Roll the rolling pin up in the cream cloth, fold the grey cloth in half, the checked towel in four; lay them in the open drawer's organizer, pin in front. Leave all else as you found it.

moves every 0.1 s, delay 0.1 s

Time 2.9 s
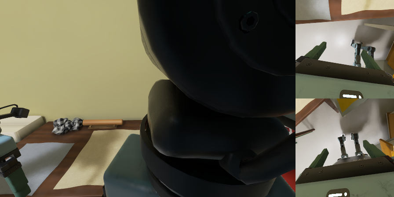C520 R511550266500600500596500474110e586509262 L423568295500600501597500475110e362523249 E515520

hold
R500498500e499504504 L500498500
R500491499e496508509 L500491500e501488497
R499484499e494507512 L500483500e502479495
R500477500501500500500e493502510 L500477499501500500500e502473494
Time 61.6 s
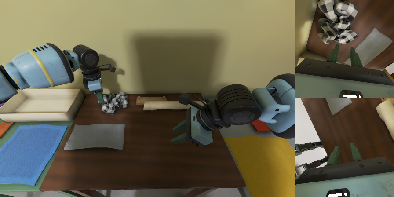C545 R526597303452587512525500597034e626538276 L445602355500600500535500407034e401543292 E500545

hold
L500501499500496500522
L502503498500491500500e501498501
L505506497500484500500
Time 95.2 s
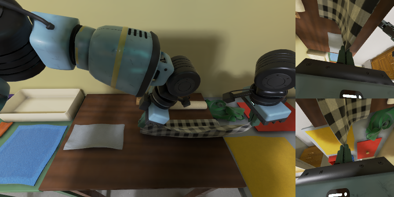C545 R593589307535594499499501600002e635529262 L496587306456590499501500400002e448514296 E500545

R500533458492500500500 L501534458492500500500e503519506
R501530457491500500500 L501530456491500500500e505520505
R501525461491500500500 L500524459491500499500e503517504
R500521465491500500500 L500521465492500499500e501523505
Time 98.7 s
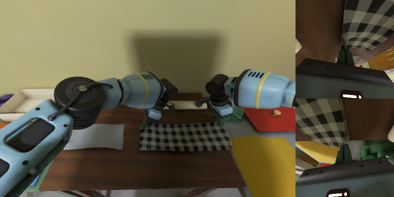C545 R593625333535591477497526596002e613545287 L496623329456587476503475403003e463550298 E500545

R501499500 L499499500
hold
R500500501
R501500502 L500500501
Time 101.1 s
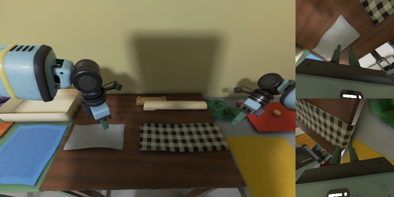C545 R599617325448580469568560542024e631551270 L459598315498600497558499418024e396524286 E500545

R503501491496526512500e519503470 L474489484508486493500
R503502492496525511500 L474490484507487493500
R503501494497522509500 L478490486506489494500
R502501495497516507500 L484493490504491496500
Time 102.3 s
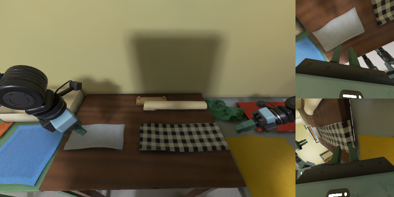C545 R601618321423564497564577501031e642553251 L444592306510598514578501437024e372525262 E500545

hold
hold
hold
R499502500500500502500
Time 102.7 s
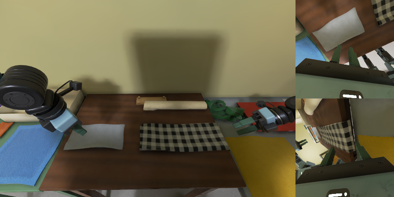C545 R601618321423564497564577501064e642553251 L444592306510598514577501437024e372525262 E500545

R498507500500500505500
R495513500500501509500
R491518501500501513500
R487519500500501513500e492524507
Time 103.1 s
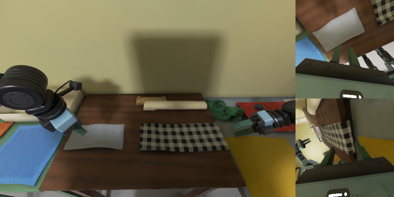C545 R599622320417556498556583501064e641555252 L444592306510598514577501437024e372525262 E500545

R483515500500501509500e494521503
R483510499e497514500
R486505500500500501500e498508499
R492503500 L499500500
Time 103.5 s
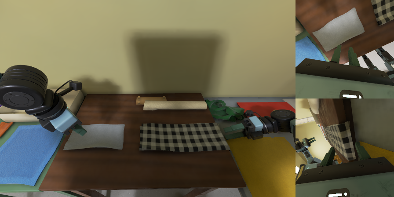C545 R592627320412547498547588500064e639564254 L444592306510598514577501437024e372525262 E500545

hold
R499500500
hold
hold
R500500500500500500460
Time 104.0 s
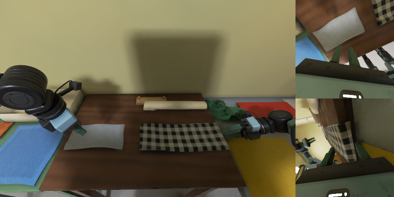C545 R591628320412547498547588500064e638565254 L444592306510598514577501437024e372525262 E500545

R500500500500500500460
R500500500500500500460
R500500500500500500460
R500500500500500500466
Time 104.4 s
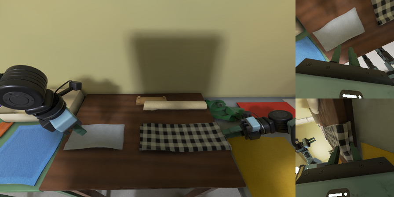C545 R591628320412547498547588500020e638565254 L444592306510598514577501437024e372525262 E500545

hold
hold
hold
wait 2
R501500500500500500540
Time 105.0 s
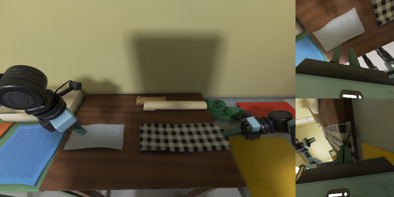C545 R591628320412547498547588500002e638565254 L444592306510598514577501437024e372525262 E500545

R501500500500500500540
R500500500500500500533
hold
hold
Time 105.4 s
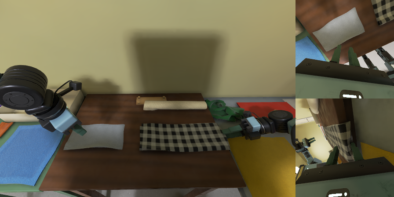C545 R591628320412547498547588500044e638565254 L444592306510598514577501437024e372525262 E500545

hold
R501500500
Re500505497
R504500500
R510502500
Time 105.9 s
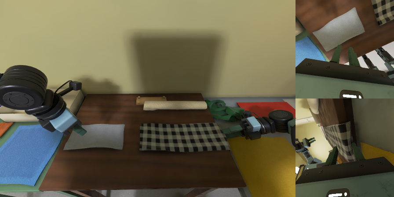C545 R592628320412547498547588500044e638565254 L444592306510599514577501437024e372525262 E500545

R513501501e498506499
R512502500
R509502500
hold
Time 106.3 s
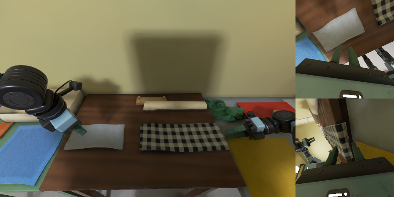C545 R597629320412547498547588500044e638568253 L444592306510598514577501437024e372525262 E500545

hold
hold
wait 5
R496503500
R491505499
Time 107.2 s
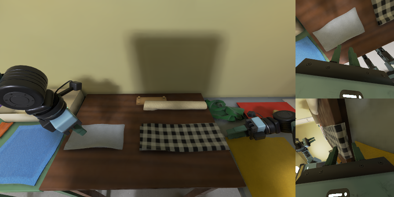C545 R597629321412547498547588500044e638568254 L444592306510598514577501437024e372525262 E500545

R486505499
R485503500
R487501500
R490498500
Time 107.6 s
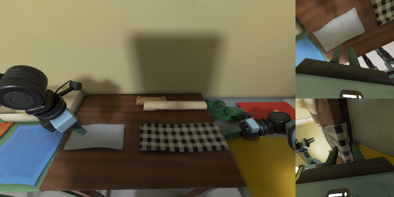C545 R591631320412547498547588500044e637569254 L444592306510599514577501437024e372525262 E500545

R496495500
R502492500
R504491500
R502493500
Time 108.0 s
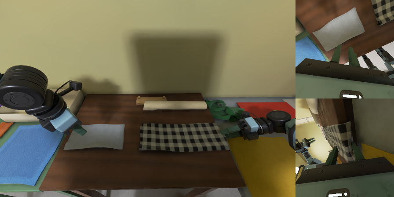C545 R590628320412547498547588500044e638568253 L444592306510598514577501437024e372525262 E500545

R500496500
hold
hold
hold
R500500500500500500460
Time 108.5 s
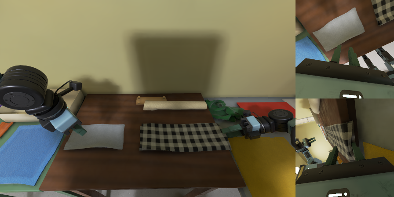C545 R590627320412547498547588500044e638567252 L444592306510598514577501437024e372525262 E500545

R500500500500500500460
R500500500500500500460
hold
hold
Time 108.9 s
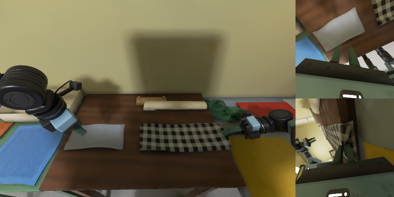C545 R590627321412547498547588500005e638567252 L444592306510598514577501437024e372525262 E500545

hold
hold
hold
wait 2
R501500500500500500540 L506503500500503500476
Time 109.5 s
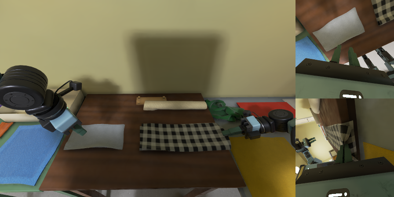C545 R590627320412547498547588500002e638567252 L444592306510598514577501437024e372525262 E500545

R501501500500500500540 L513506500500506500500
R502501500500500500540 L522510500499509500500
R503501500500500500531 L530513500499513501500
R506501500 L537516500499517501500
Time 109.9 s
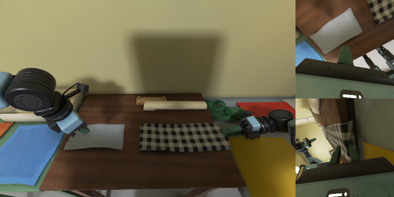C545 R591627320412547498547588500041e638567252 L451595306511599512570500429000e378525271 E500545

R509502500 L542519499499519501500e534501535
R512502501 L545521499500520501500e540501536
R513502501 L548521500500521501500
R510502501 L549522500499522501500
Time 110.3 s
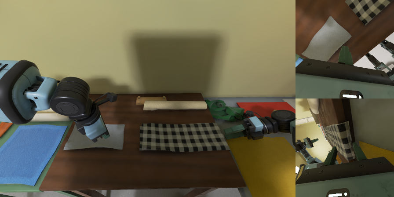C545 R595628320412547498547588500050e638568252 L467602306512599508551501414000e390525282 E500545

R506502500 L548522499499522501500
R503501500 L548522499499522501500e550514525
L546522500500521501500e549512520
L536523500500517501500
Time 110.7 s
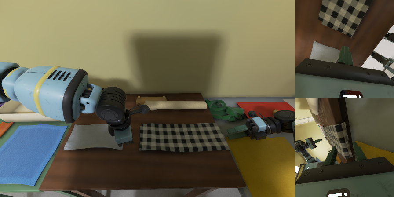C545 R598628320412547498547588500050e638568253 L488612306511599503520500402000e411531295 E500545

L525523500500512500500
L513522499500506500500
L504515500
L500507500
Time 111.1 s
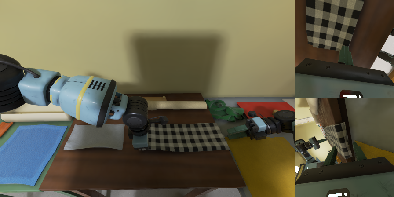C545 R598629320412547498547588500050e638568253 L500622306510600500501500400000e424538299 E500545

hold
L499501500
hold
L499502500
L500504500
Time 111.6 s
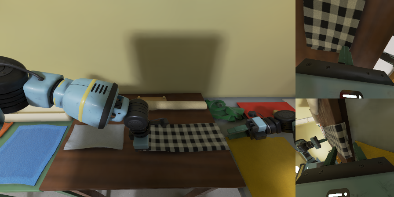C545 R598628321412547498547588500050e638568253 L500624306510599501501500400000e424539300 E500545

L500508500
L499511499
L499509500
hold
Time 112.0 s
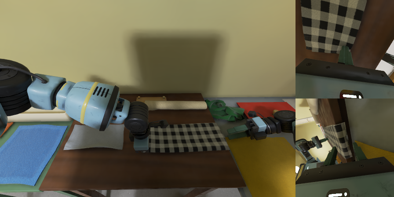C545 R598628321412547498547588500050e638568253 L500626306510599501501501400000e425541300 E500545

hold
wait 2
L498503500
L495503500
L493503500
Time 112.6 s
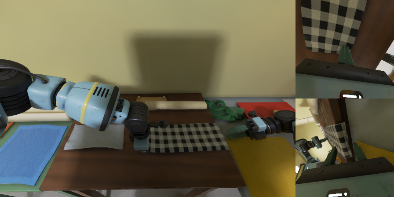C545 R598629321412547498547588500050e638568253 L500626306510599501501501400000e424541300 E500545

L490503500
L490502500
L493498500
L494492500
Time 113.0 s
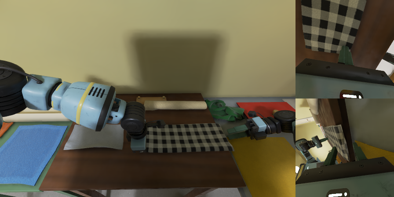C545 R598628321412547498547588500050e638568253 L497626306511599501501501400000e422541299 E500545

L491482500500497500500e491485497
L484474500500493500500
L471469499500488499500
L461468499500484499500
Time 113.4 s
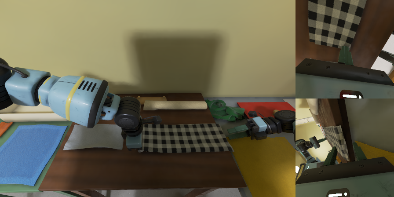C545 R598628320412547498547588500050e638568253 L493619306510599501506501400000e417535297 E500545

L456468499500481499500e454478476
L456469499500481499500
L461472499500483499500
L469478499500487499500
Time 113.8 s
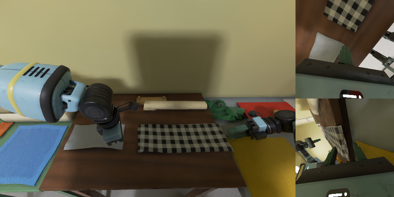C545 R598628321412547498547588500050e638568253 L475605305512599505532501405000e397526288 E500545

L482487499500493500500
L494496500
hold
hold
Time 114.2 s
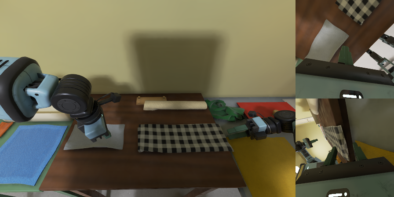C545 R598628320412547498547588500050e638568253 L466599305512599507543501410000e389524281 E500545

R497502498500500500494
R493505497
R489506497
R487506497
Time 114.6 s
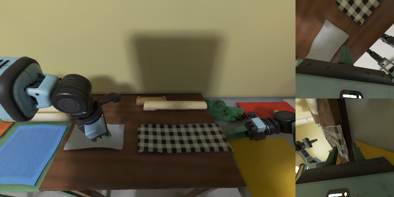C545 R596629320412547498547588500044e638569253 L466599305512599506543501410000e389524281 E500545

R486504498
R487501499
R490497500e501496501
R494495500
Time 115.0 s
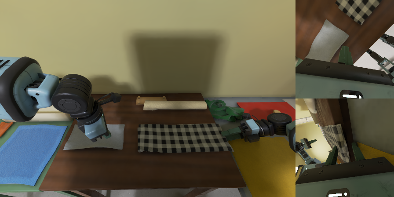C545 R591631319412547498547588500044e638569252 L466599305512599506543501410000e389524281 E500545

R498493500
R501492500
R502491500
R502493500
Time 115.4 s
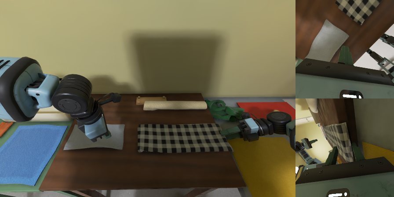C545 R589628319412547498547588500044e639567252 L466599305512599506543501410000e389524281 E500545

hold
hold
hold
R500500500500500500460
R500500500500500500460
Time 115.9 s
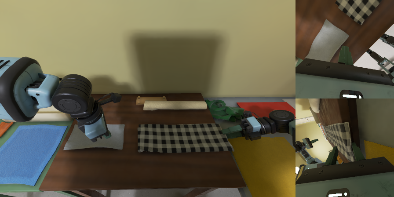C545 R590626319412547498547588500044e639566251 L466599305512599506543501410000e389524281 E500545

R500500500500500500460
R500500500500500500471
hold
hold
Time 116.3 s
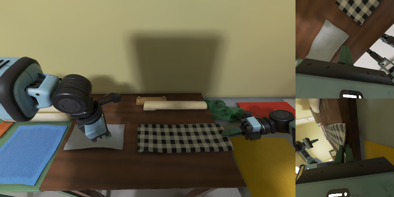C545 R590626319412547498547588500003e639566251 L466599305512599506543501410000e389524281 E500545

hold
hold
R499497500500500496500 L500500500500499500540
R497493500500500491500 L499500500500499500540
R493486499500500484500 L496499500500498500539
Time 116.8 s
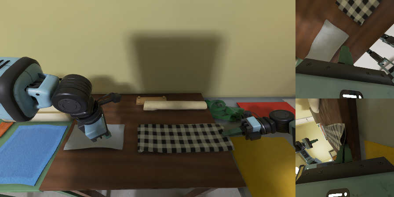C545 R589626319413549498549587500003e640566251 L466599305512599506543501410005e389524281 E500545

R489480499501499478500 L491498501500496499500
R485473500501499474500 L484495501500493499500
R481470500501500473500 L479493501501490499500
R476469500501500474500 L475492501501487500500e482497480
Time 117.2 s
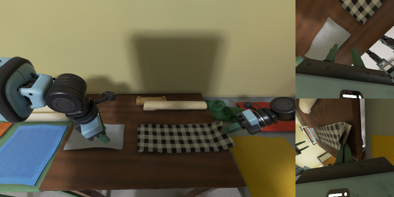C545 R585618319431572498572569501003e642557249 L462598305512599507549500413044e385525278 E500545

R471470499500500475500e492484524 L473493502501486500500e480497480
R467471500500500476500 L473492502500486499500e480499477
R464470501501501477500 L473491502501487499500e481503477
R462474499500501478500 L475493501500488500500e482505479
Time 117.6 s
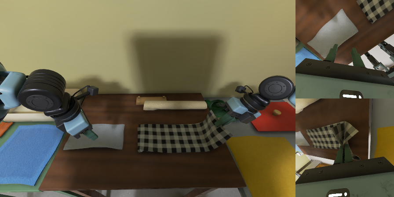C545 R573604319462592499592538502003e639550258 L451595306512599511565501424044e377524269 E500545

R461478499500500479500 L478494501500489500500e485503481
R458486500500500482500 L485495502501492500500
R455496500500500484500 L491498501501496500500
R453505499500500486500 L496499500500498500500
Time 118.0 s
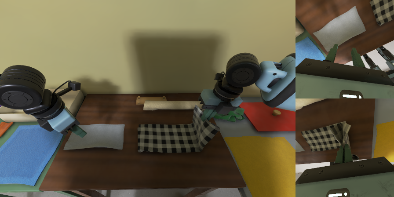C545 R555595319491600500600509502003e625544278 L442592306511599513576500435044e371525261 E500545

R452511499500500489500
R453517499500500493500e450502529
R454521499500500495500
R454523499501500496500
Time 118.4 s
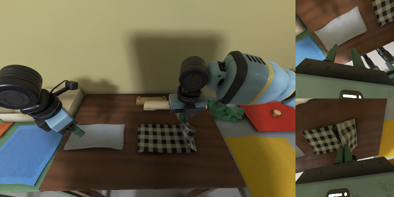C545 R535599318508600499600492502003e603543293 L441592306511599514577500437044e370526260 E500545

R454525499501500497500
R454525499500500497500
R456524499500500497500
R460524499500500497500e455510504
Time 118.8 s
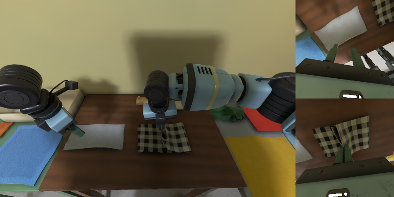C545 R512611318515599499599485502003e576550301 L441592306510599514577501437044e370526260 E500545

R466523500
R473522500
R480521499
R487515499
